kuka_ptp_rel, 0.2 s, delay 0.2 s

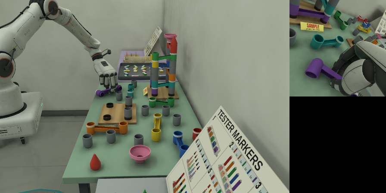R joints -52 51 77 -60 87 107, 538 400 24, 0 0 -100, 45 -89 0, 12, tips 21 47 177, 34 80 178, 9 80 178, -14 61 79, -31 59 72. Torso joints 528. Base. Camera 359 -988 556, 26 89 -38, 96 -28 0

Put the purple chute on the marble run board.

GRIP(38.5)
SET_thumb({thumb_x -0.1, thumb_y -3.1, thumb_z 0.0})
SET_index({index_x -0.1, index_y 5.1, index_z 0.0})
SET_middle({middle_x 0.0, middle_y 5.2, middle_z -0.1})
SET_ring({ring_x 0.1, ring_y -2.2, ring_z 6.6})
SET_little({little_x 0.8, little_y -1.6, little_z 4.5})
